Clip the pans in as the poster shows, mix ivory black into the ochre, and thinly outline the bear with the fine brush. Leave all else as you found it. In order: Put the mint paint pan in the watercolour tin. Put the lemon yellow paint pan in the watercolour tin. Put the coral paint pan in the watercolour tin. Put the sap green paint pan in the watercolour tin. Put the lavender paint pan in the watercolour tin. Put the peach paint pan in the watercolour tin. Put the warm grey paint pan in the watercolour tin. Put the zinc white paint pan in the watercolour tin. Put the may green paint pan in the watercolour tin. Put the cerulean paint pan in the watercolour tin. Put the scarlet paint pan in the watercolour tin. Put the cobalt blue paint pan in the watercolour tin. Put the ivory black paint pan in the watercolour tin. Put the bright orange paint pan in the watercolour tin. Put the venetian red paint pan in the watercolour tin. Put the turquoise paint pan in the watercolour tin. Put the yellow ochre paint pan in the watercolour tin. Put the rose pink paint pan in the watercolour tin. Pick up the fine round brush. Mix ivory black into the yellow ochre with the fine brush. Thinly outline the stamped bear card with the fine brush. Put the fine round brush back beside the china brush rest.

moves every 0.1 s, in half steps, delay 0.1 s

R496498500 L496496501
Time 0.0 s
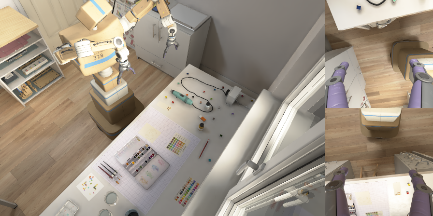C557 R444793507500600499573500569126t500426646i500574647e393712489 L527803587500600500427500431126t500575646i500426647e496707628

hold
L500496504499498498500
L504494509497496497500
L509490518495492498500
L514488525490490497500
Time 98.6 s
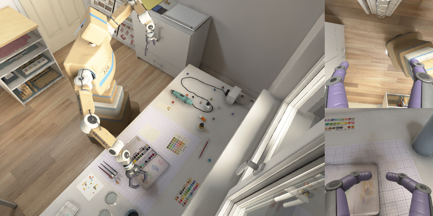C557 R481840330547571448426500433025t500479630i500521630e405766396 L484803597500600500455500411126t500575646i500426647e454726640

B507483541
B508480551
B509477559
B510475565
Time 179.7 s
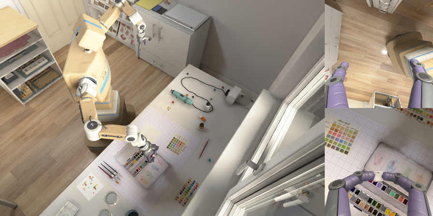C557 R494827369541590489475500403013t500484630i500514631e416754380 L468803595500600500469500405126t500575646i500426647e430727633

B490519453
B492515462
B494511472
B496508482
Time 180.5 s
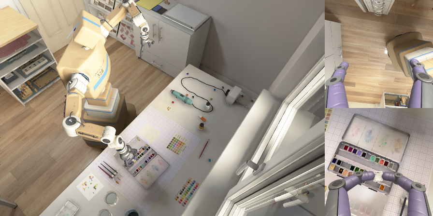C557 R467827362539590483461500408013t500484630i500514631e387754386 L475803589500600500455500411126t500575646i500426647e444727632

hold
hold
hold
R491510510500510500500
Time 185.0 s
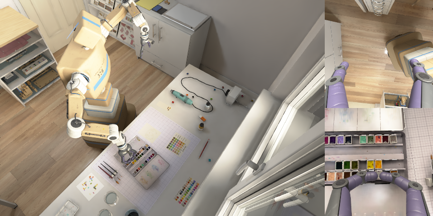C557 R459847370529591469428500431001t500491630i500508631e389759386 L474803590500600500455500411126t500575646i500426647e443727632

R499498503t500504500
R499502503t500499500i500499499
R498504501t500501499i500496498
R498504501t500502498
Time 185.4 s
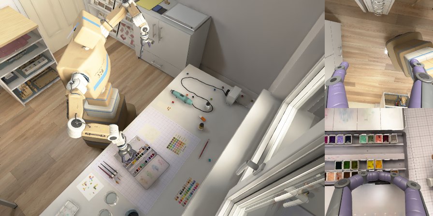C557 R459847370529590469428500431000t500492630i500506631e390759386 L474803590500600500455500411126t500575646i500426647e443727632

R498504501t500504498i500493497
hold
hold
R497486503
R497468503i500494497
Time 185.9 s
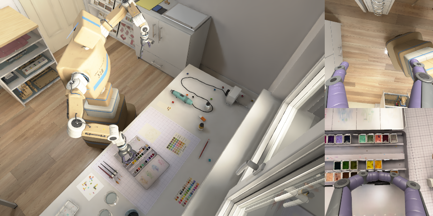C557 R459848369530590469428500431000t500493629i500505630e390759386 L474803590500600500455500411126t500575646i500426647e443727632

R499446503500502500500t500501499i500497498
R499436503t500497500i500503499
R499434503t500493501i500509500
R498436501t500495500i500507500
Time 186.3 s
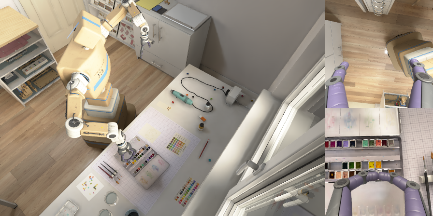C557 R459839370529591469427500431000t500492629i500506630e388758386 L474803590500600500455500411126t500575646i500426647e443727632

R498446501t500494501i500508501
R499456503t500496500
R499472503
hold
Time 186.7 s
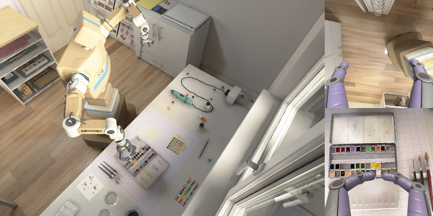C557 R459828370529591469427500431013t500484630i500514631e387755386 L474803590500600500455500411126t500575646i500426647e443727632

hold
hold
hold
B503501505
B509502514
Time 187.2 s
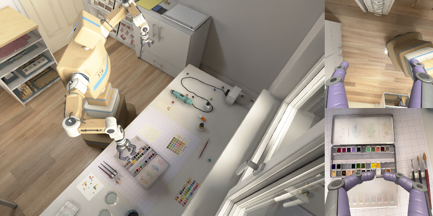C557 R459827370529591469427500432016t500483630i500516631e387755386 L474803590500600500455500411126t500575646i500426647e443727632

B516503525
B523505536
B529506545
B535508554
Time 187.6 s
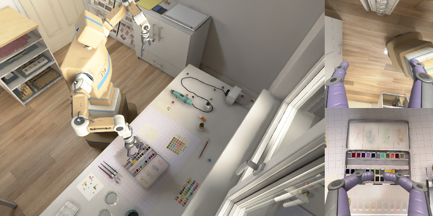C557 R475827376531591471432500427016t500483630i500516631e402755388 L476803596500600500461500408126t500575646i500426647e443727637

B539509561
B543510568
B546511573
B549512576
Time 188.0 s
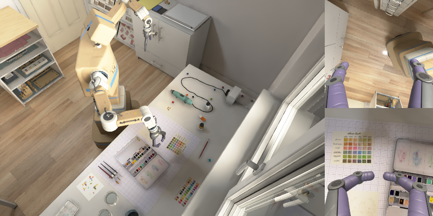C557 R515827397535591477445500417016t500483630i500516631e441755396 L479803615500600500477500403126t500575646i500426647e439727649

B550513578
B549513578
B548512576
B546511572
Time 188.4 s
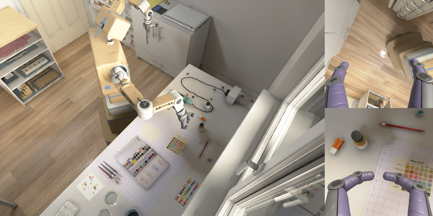C557 R560828435539591485464500407016t500483630i500516631e488755418 L478803639500600500499500400126t500575646i500426647e431727664

B543510568
B539509562
B535508555
B530507546
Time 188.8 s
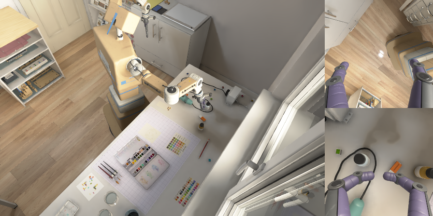C557 R593827475542591493483500401016t500483630i500516631e525755444 L472803660500600500518500402126t500575646i500426647e421727675

B523505536
B516504525
B509502515
hold
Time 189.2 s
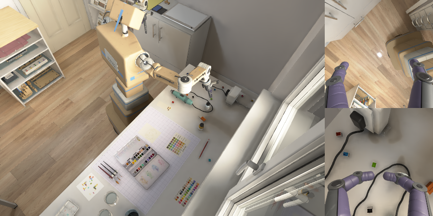C557 R607827501542591497494500400016t500483630i500516631e543755462 L468803671500600500529500404126t500575646i500426647e415726681

hold
hold
hold
hold
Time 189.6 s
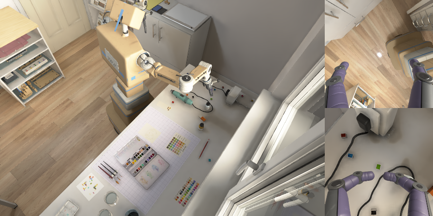C557 R608827503542591498495500400016t500483630i500516631e545755464 L467803672500600500530500405126t500575646i500426647e415726681

hold
hold
R502520499t500498500i500502500
R509544501t500495500i500505500
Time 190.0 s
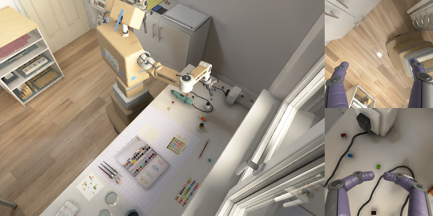C557 R608827503542591498495500400016t500483630i500516631e545755464 L467803672500600500530500405126t500575646i500426647e415727681

R514564499
R515570500t500496500i500505500
R512560497
R506540500
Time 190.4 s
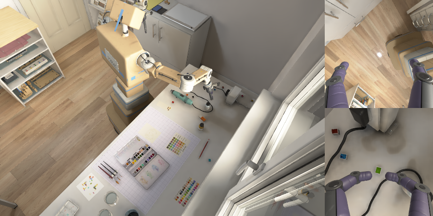C557 R611840503542591497495500400025t500478630i500520631e547758467 L467803672500600500530500405126t500575646i500426647e415727681

R502518499
hold
hold
hold
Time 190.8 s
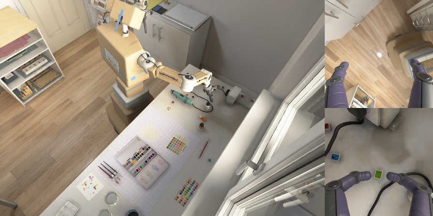C557 R613846502542591498495500400028t500477630i500522631e548759468 L467803672500600500530500405126t500575646i500426647e415727681

hold
hold
hold
R498496501
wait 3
R498508501500498500500
R498522501500496500500
R498524501
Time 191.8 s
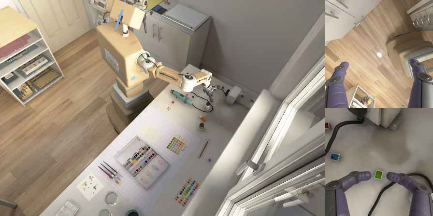C557 R613847503542591498496500400028t500477630i500522631e548759468 L467803672500600500530500405126t500575646i500426647e415727681

R496518501
R496508500
hold
hold
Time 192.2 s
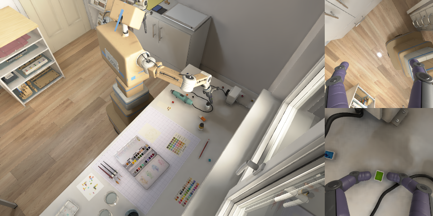C557 R613851503542591499497500400028t500477630i500522631e549761469 L467803672500600500530500405126t500575646i500426647e415727681

Rt500506500i500495500
hold
Ri500495500
Rt500503500i500495500
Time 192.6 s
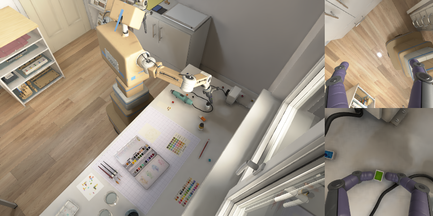C557 R613851503542591499497500400018t500483630i500518631e549761469 L467803672500600500530500405126t500575646i500426647e415727681

R498496501i500495500
Rt500502500i500495500
Rt500498500i500499500
Rt500499499i500499499
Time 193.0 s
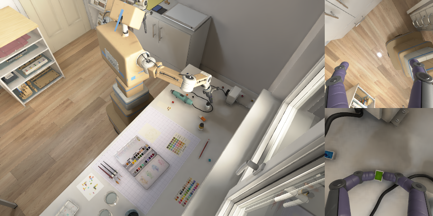C557 R613851503542591499497500400013t500484630i500514631e549761469 L467803672500600500530500405126t500575646i500426647e415727681

Rt500501499i500498499
hold
Ri500498499
hold
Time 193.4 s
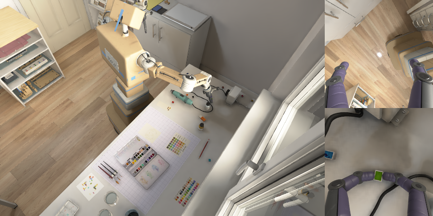C557 R613851503542591499497500400013t500484630i500514631e549761469 L467803672500600500530500405126t500575646i500426647e415727681

hold
R498482501
R498466501
R498442501
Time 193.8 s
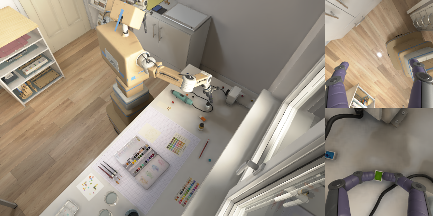C557 R613849503542591499497500400013t500484630i500514630e549761469 L467803672500600500530500405126t500575646i500426647e415727681

R496426501
R498418501
R498420501
R498436501
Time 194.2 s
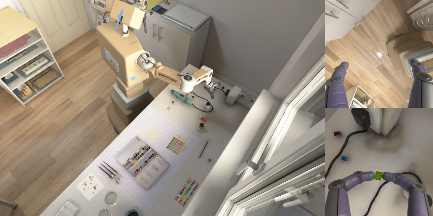C557 R613833503542591499497500400013t500484630i500514630e547757466 L467803672500600500530500405126t500575646i500426647e415727681

R498452501
R498472501
hold
hold
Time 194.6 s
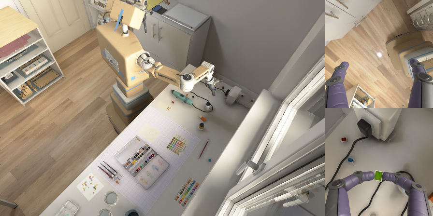C557 R613827503542591499497500400013t500484630i500514630e546755466 L467803672500600500530500405126t500575646i500426647e415727681

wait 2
B497500494
B491499484
B485498471
B478498460
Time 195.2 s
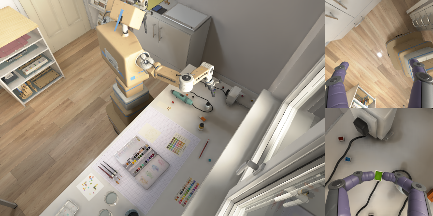C557 R611827499542591497495500400013t500484630i500514630e544755463 L468804671500600500528500404126t500575646i500426647e416727681

B473498450
B468498440
B463498431
B459498425
